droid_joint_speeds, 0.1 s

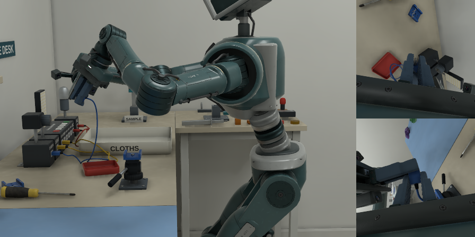R joints 77 -17 -53 38 -66 72 -6, 484 262 254, -34 88 -32, 53 -10 -84, 20. L joints 77 63 -53 118 -110 93 -63, 491 287 259, 56 -1 -83, 77 -36 53, 10. Torso joints 348. Base. Camera -89 1674 466, 19 -96 -18, -98 -19 -2

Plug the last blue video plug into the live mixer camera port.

[0.00, 0.00, 0.00, 0.01, 0.00, 0.00, 0.00, 1.00, 0.04, 0.03, 0.03, 0.02, 0.06, 0.04, -0.01, 0.68, 0.000, 0.000, 0.000, 0.00]
